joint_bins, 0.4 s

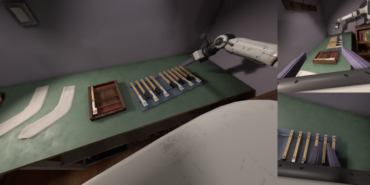R joints 79 87 -87 79 -83 49 -10, 520 -617 103, 57 -1 -82, -2 -100 0, 21. L joints 5 51 26 92 -49 92 -72, 420 336 261, 30 -95 -12, -95 -28 -13, 128. Torso joints 334. Base. Head -27 50. Camera 138 -35 499, 57 -29 -77, -45 -89 0

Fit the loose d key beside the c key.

117 120 129 83 167 125 74 42 128 128 128 128 128 128 128 255 128 128 128 128 128 128
